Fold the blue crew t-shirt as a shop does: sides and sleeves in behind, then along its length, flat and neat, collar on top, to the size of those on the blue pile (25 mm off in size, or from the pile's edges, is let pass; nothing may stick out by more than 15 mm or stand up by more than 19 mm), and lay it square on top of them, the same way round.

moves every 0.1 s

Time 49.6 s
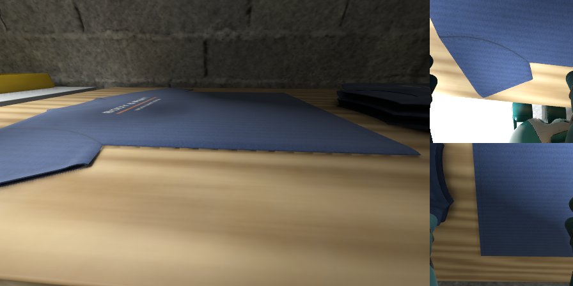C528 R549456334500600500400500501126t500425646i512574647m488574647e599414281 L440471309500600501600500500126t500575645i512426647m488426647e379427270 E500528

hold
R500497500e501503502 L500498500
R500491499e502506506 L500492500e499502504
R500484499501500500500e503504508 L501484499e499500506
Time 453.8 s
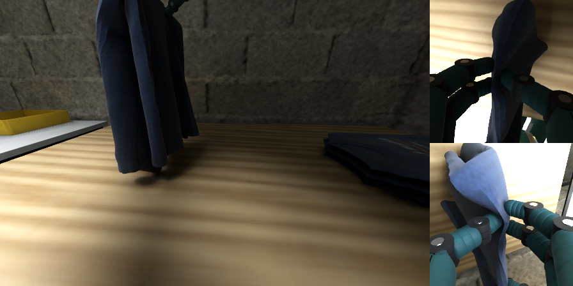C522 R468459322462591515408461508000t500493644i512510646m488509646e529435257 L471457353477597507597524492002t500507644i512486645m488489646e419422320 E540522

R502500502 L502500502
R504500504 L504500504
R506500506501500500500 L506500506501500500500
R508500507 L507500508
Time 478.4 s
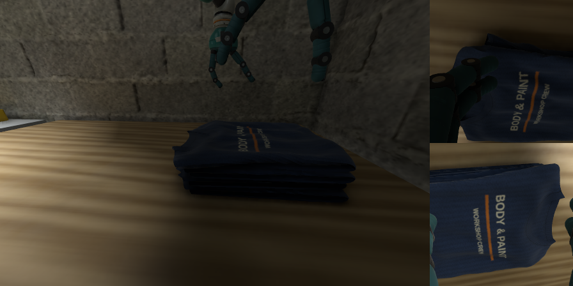C522 R522489311483599502402483508126t500425646i512574647m488574647e574453252 L507494381503600500600497491090t500595634i512489649m488489649e449438333 E540522

L500500500500503499500t500503497i500506496m500506496
L500501500499505499500t500503498i500504497m500504497
L500501500499506500500
L500502500500507500500t500501499
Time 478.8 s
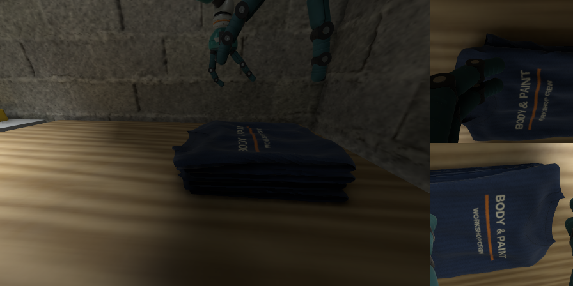C522 R522489311483599502402483508126t500425646i512574647m488574647e574453252 L507494381504600499599496483086t500598632i512495645m488495645e449438333 E540522

L500502501500509500500
L500502501500510499500
L500502500499511499500t500499501
L500503501499512499500
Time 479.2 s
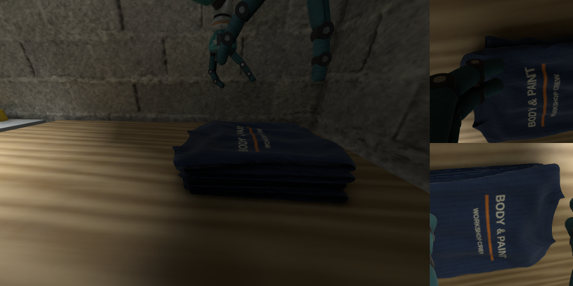C522 R522489311483599502402483508126t500425646i512574647m488574647e574453252 L507495381505600498595495468086t500598632i512495645m488495645e449439334 E540522

L500504501500513500500
L500504501500514500500
L500504501499515499500
L500504501499516499500e502499499
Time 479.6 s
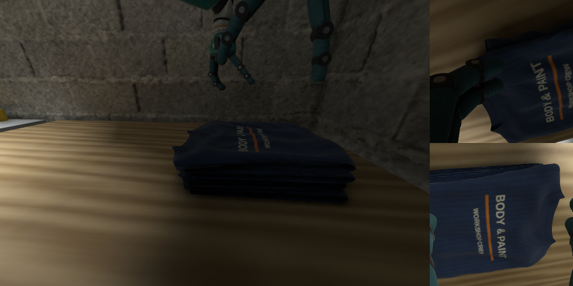C522 R522489311483599502402483508126t500425646i512574647m488574647e574453252 L507497382505600496587494451085t500597632i512495645m488495645e449441334 E540522

L500505501500516499500e503500501
L500504501500516499500
L500506501499517499500
L500506501499517499500
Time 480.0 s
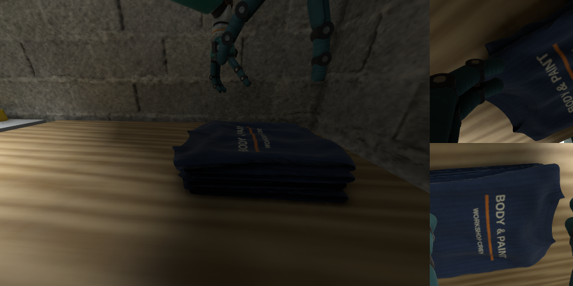C522 R522489311483599502402483508126t500425646i512574647m488574647e574453252 L507499382506600494572492431085t500597632i512495645m488495645e450442334 E540522

L500507501498516499500
L500506502498515499500
L500507502497514499500
L500508502497513499500
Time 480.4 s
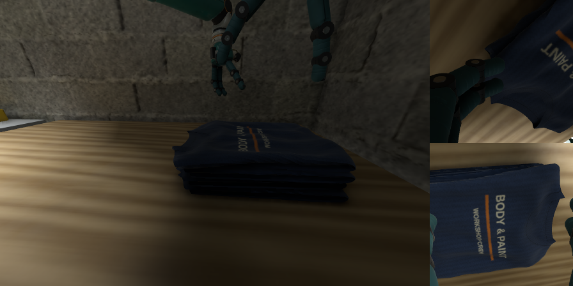C522 R522489311483599502402483508126t500425646i512574647m488574647e574453252 L507502383505599489552488415085t500597632i512495645m488495645e453445335 E540522

L501509501497513499500
L501508501497513499500
L500509502497513499500
L500509502498513500500
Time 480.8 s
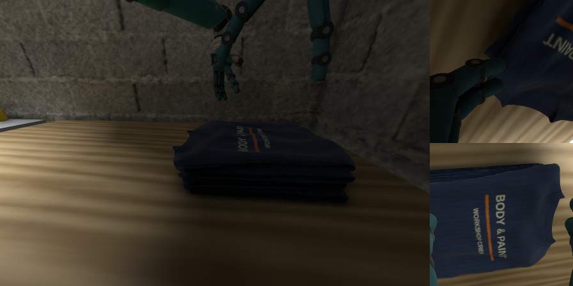C522 R522489311483599502402483508126t500425646i512574647m488574647e574453252 L507505383505599484536484408085t500597632i512495645m488495645e457449335 E540522

L501509501498512500500
L501509501497512499500
L500509502497511499500
L500509502498511500500
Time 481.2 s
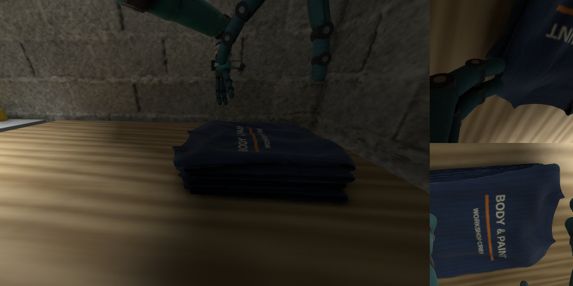C522 R522489311483599502402483508126t500425646i512574647m488574647e574453252 L507510384502598479517479404085t500597632i512495645m488495645e463453335 E540522

L501508501498510500500
L501508501498510499500
L500507501498509499500
L500507502499508500500
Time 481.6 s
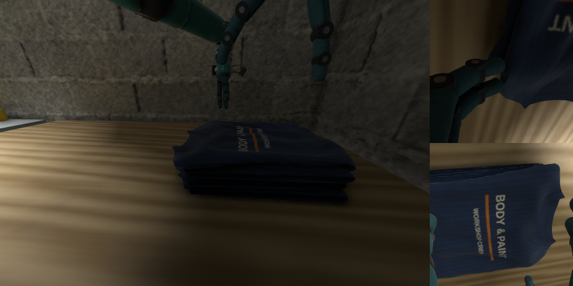C522 R522489311483599502402483508126t500425646i512574647m488574647e574453252 L508513385500597476503476403085t500597632i512495645m488495645e469457334 E540522

L501506501499507500500
L501505501499506500500
L500504501499505500500e523510492
L500504499499504500500e521509492
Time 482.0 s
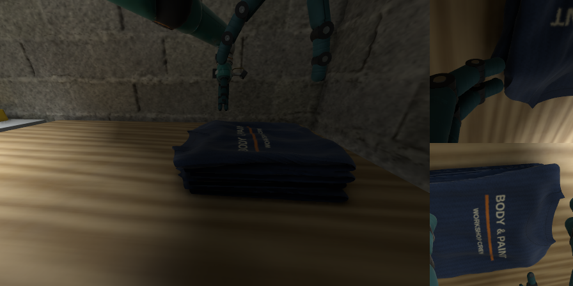C522 R522489311483599501402483508126t500425646i512574647m488574647e574453252 L508516385498597475494475403085t500597633i512495645m488495645e478461332 E540522

L500502499500503500500
L500502499
L499502500e496499502
hold
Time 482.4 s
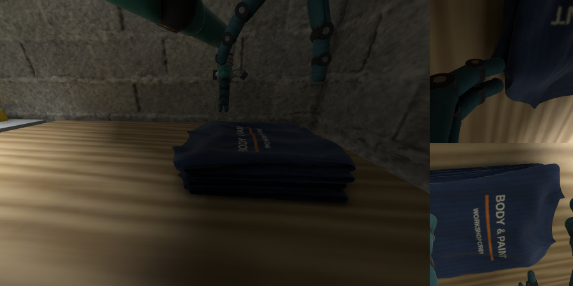C522 R522489311483599502402483508126t500425646i512574647m488574647e574453252 L508517385498597475492475404085t500597633i512495645m488495645e480462330 E540522

hold
hold
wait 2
L500501500
L500502499
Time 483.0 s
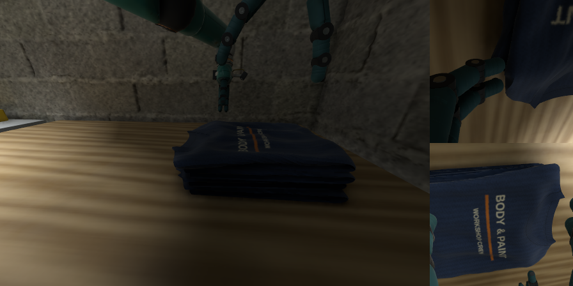C522 R522489311483599502402483508126t500425646i512574647m488574647e574453252 L508517385498597475492475404085t500597633i512495645m488495645e480462331 E540522

L500505499e489499506
L500507497e475495511
L499508495e472495510
L498509494499500500500e480498506
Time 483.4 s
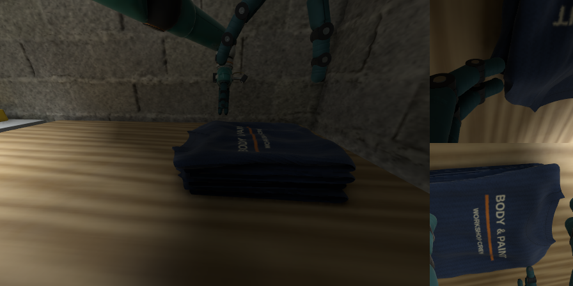C522 R522489310483599502402483508126t500425646i512574647m488574647e574453252 L508519383497597475492475404085t500597633i512495645m488495645e472461334 E540522

L499511494e486501504
L500513494
L500511495500500499500
L499514496
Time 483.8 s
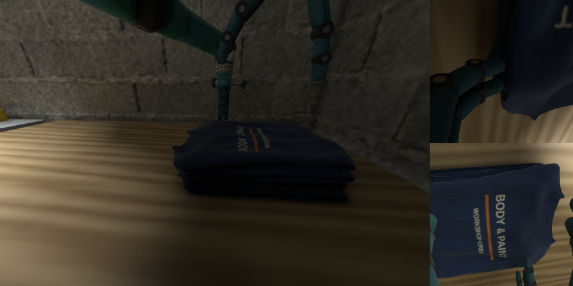C522 R522489311483599502402483508126t500425646i512574647m488574647e574453252 L507524381497597474492474404085t500597633i512495645m488495645e466461335 E540522

L499515498
L500515499
L500515499
L500514499
